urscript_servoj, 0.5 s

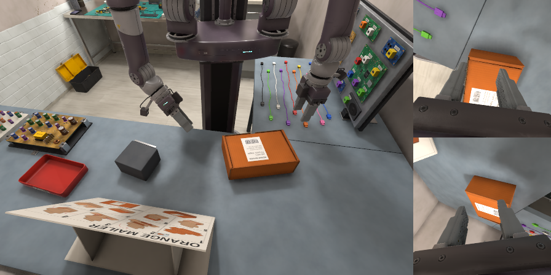R joints 22 41 23 114 -82 -45 -44, 427 -172 179, 37 60 -71, -86 -7 -51, 50. L joints 8 42 -2 123 2 19 -95, 407 233 200, -1 -1 -100, 100 7 -1, 50. Torso joints 788. Base. Camera 913 -120 659, -66 2 -75, 4 100 -2
servoj([0.3925, 0.7237, 0.3968, 1.9960, -1.4308, -0.7816, -0.7734]) # right
rq_move(119) # right
servoj([0.1351, 0.7254, -0.0392, 2.1383, 0.0314, 0.3251, -1.6621]) # left
rq_move(119) # left
set_torso([0.788])
set_base([0.000, 0.000, 0.0000])

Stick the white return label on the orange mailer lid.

servoj([0.3915, 0.7236, 0.3970, 1.9957, -1.4291, -0.7804, -0.7737]) # right
servoj([0.2993, 0.7112, -0.0391, 2.1199, -0.0023, 0.3590, -1.7936]) # left
set_base([0.000, 0.000, 0.0006])
